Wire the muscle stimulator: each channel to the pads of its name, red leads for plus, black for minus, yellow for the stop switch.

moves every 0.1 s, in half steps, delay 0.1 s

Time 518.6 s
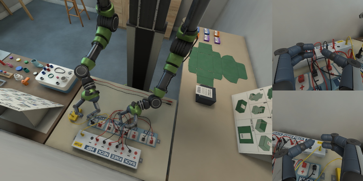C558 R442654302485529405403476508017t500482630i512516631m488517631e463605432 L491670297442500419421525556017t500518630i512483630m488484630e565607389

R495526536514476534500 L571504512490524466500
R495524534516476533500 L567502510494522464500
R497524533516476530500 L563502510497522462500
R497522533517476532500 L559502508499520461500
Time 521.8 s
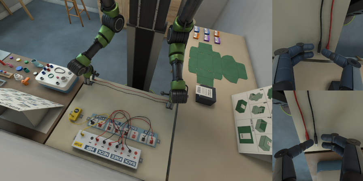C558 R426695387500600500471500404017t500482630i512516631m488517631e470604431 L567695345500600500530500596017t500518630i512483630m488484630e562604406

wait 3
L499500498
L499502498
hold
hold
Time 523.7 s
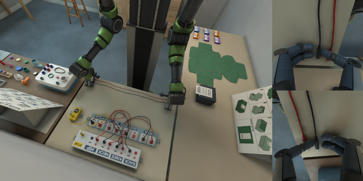C558 R426702387500600500470500405015t500484627i512516630m488517630e468605429 L567702346500600501532499595016t500516627i512483630m488484630e562604404

R500518500t500502502i500496501m500496501
Rt500502502i500496501m500496501 Lt500499503i500503502m500503502
Ri500496501m500496501 Lt500499503i500503502m500503502
Rt500502503 Lt500499503i500503502m500503502
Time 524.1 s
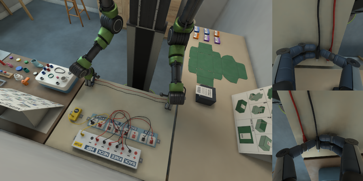C558 R426702388500600500470500405007t500488627i512512629m488512629e468605429 L567702346500600500532500595009t500514626i512487629m488488629e562604404

Rt500497503i500497502m500501502 Lt500499503i500503502m500503502
Ri500501501m500501501 Lt500504503i500503502m500503502
Rt500499501i500499500m500499500 Li500503502m500498502
Rt500502501i500499500m500498500 Lt500502502i500499501m500499501
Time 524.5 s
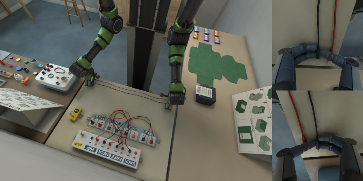C558 R426702388500600499470499405005t500488626i512510629m488511629e468605429 L567702345500600500532500595006t500513626i512491629m488490629e562605404

Rt500502500i500498500m500498500 Lt500500502i500499501m500500501
Lt500498501i500501500m500501500
Lt500497501m500502500
R503510501 L499514503
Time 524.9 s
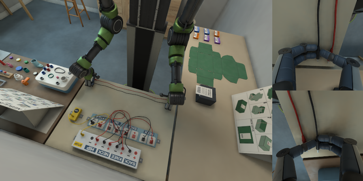C558 R426702387500600499470499405004t500489625i512509628m488510628e468605429 L567702345500600500532500595005t500513626i512491628m488490628e562605403

R503506501 L501510502
R503504501 L501508502
R503502501 L501506502
R501500502 L500504500
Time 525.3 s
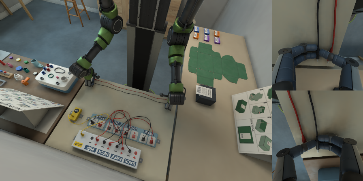C558 R426702387500600499470499405004t500489626i512509628m488510628e468605429 L567702345500600500532500595004t500512626i512490628m488490628e562605404

hold
R501498502t500502500m500498500 L500502500
R503496501i500498499 L500500500t500500501i500501500m500501500
R503490501 L501492502
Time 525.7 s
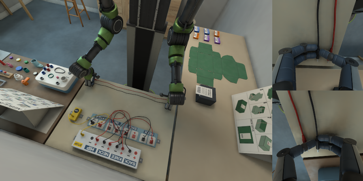C558 R426702387500600500470500405004t500488627i512509629m488510629e469605429 L567702345500600500532499595004t500512627i512491629m488490629e562605404

R501480497t500503499i500497499m500497499 L499484498m500502500
R494466483 L494468483
R490456469 L490458469
R490466469t500503499 L491464470t500498499
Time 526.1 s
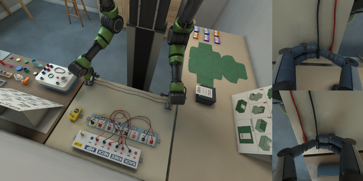C558 R426699387500600500470500405004t500489627i512509630m488510630e469605430 L567700345500600500532500595005t500512628i512491629m488491630e562604405

R496482482
L499494494
Rm500496498
hold
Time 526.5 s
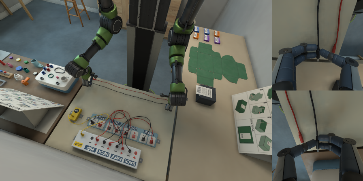C558 R425695383500600500470500405004t500489627i512509630m488510630e468605429 L565695341500600501532499595005t500512628i512491629m488491630e562605403

Li500501500
hold
hold
R499502503
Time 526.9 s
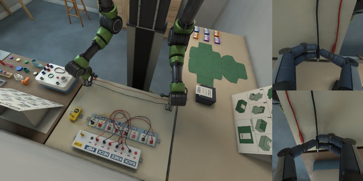C558 R425695383500600500470500405003t500489628i512509630m488510630e468605429 L565695341500600500532500595005t500512628i512491630m488491630e562605403

hold
hold
hold
R500500500
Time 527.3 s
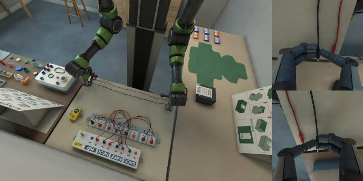C558 R425695383500600500470500405003t500489628i512509630m488510630e468605429 L565695341500600500532499595005t500512628i512491630m488491630e562605403

hold
Lt500498499
hold
Rt500504498i500496499
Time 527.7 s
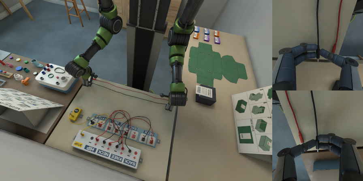C558 R425695383500600500470500405003t500489628i512509630m488510630e467605429 L565695341500600500532499595005t500512628i512491630m488491630e562605403

R499498494497500499500t500510494i500492496m500492496 L499496498497502499500m500502499
R498494482493500500500t500517488i500486492m500486492 L496492493492504498500
R495488465487500499500t500514490i500488493m500488493 L490484485482506495500
R493484448482498497500t500512492 L486478478473510491500
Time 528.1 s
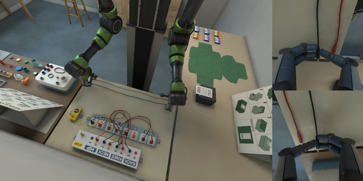C558 R424695382500600498470499405000t500491626i512508630m488509630e467605428 L565694340501600499533501594004t500512628i512491630m488491630e563605404

R491478433476498496500 L482470471465514489500
R489476422472498496500i500488492 L480466468460514489500
R488474418469498496500t500512492i500487492m500487492 L477462463457514492500
R487474416469498496500 L476460461455512493500
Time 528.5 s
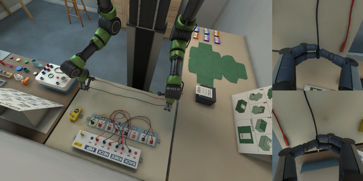C558 R423691371502599486471487405000t500492626i512508630m488509630e466605427 L562690335506598481540516590004t500512628i512491630m488491630e567603410

R488472413471498495500t500513491i500487491m500486491 L472462463456510494500i500501500
R488472413471498495500 L469466465456510497500
R495474421471498492500t500514490i500486490 L465470467456510502500
R500476432470500490500 L464474468455508504500t500498499
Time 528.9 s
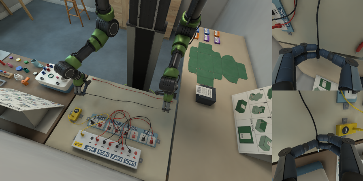C558 R421686354505594467471470409000t500492626i512508631m488509630e463606423 L557683327507588453547539579004t500512628i512490630m488491630e574600415

R509478447470502486500t500515489i500485490m500485490 L461474468457506506500
R516482457469504484500 L461474468457504510500
R523484465471506483500 L461474468459502514500i500502500
R526486470469506481500t500516488i500484489m500484489 L461474468458500517500
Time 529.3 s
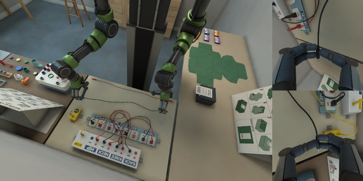C558 R422682344512586451467457416000t500492626i512508631m488509630e462606421 L550678321502573432548559565004t500512628i512490630m488491630e582598417

R529484470469506481500 L461474468461498520500
R530486472469506481500 L461474468462498522500
R530486472471508480500 L461474468464496525500
R530486472471508480500 L461474468466496528500
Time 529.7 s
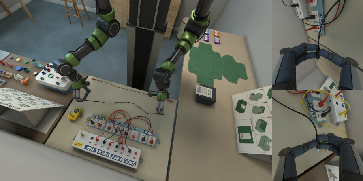C558 R426680338518576438460448425000t500492626i512508631m488509630e464606423 L544674315496557418540576551004t500512628i512491631m488491630e587597416

R529486470471508480500 L461474468470494531500
R530486472471508480500 L461474468471492532500
R530484472473508479500 L460476466472492534500
R531484471473508479500 L460476466473492536500
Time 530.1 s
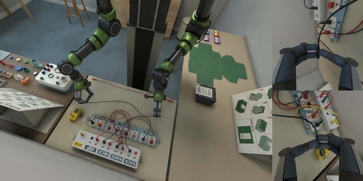C558 R432677332523560423449440438000t500492626i512508631m488509630e465606424 L536668309491537408521591535004t500512628i512491631m488491630e589597415

R530484469473508479500 L460474466476492536500
R530484469473508479500 L461474468477494538500m500502500
R523488476479506485500 L471480476483496529500
Li500502499
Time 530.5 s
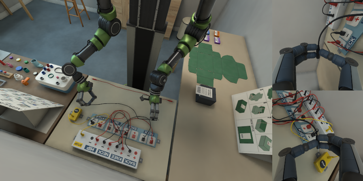C558 R437674327525546415440439449000t500492626i512508631m488509630e466606425 L530664303489523403502597523004t500512628i512491631m488491630e588598412

R505498497495500496500 Lt500497499
R503498501499500498500 L498498501m500502499
Lt500499500m500502499
Lt500499500i500502499m500503499
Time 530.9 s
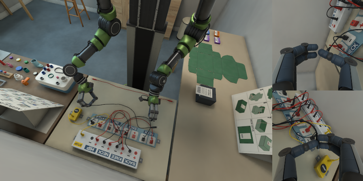C558 R439673325526541412437438453000t500492626i512508631m488509630e466606425 L528663301488518402495598519000t500509627i512493630m488492630e587599411

Lt500498503i500503501m500503501
Lm500503501
Lt500497502
R502500499 Lt500496497i500503498m500503498
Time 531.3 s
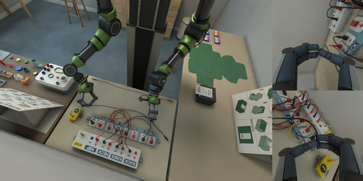C558 R439673325526541412437438453000t500492626i512508631m488509630e466606425 L528663301488518402495598519000t500508629i512495631m488495631e587599411

Lt500488491i500510494m500510494
Lt500482484i500516489m500515489
Lt500486489i500512492m500512492
Lt500493496i500506497m500506497
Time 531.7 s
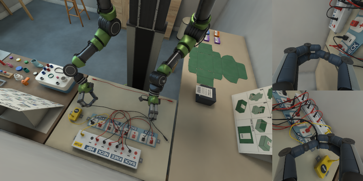C558 R439674325526541412437438453000t500492626i512508631m488509630e466606425 L528663301488518402495598519000t500501625i512500628m488500628e587599411

Lt500499501i500502500m500502500
Lt500502502i500499501m500499501
Lt500505503i500496502m500496502
hold
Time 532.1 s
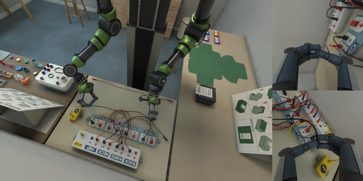C558 R439674325526541412437438453000t500492626i512508631m488509630e466606425 L528663301488518402495598519000t500503627i512499630m488498629e587599411

Lt500503501m500498501
Lt500501500i500499500m500499500
hold
hold
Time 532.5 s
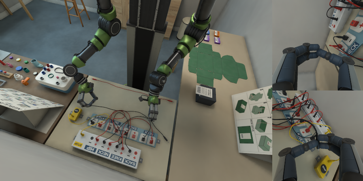C558 R439674325526541412437438453000t500492626i512508631m488509630e466606425 L528663301488518402495598519000t500506627i512496630m488496630e587599411

R503498501498502497500 L502500499501502494500t500500501
R506498499494502494500 L505502497503502489500t500505501i500495500m500495500
R512496497492504491500 L512504493505506478500t500510502i500489501m500489501
R516496495488506489500 L516506492507508470500t500512502i500488501m500488501
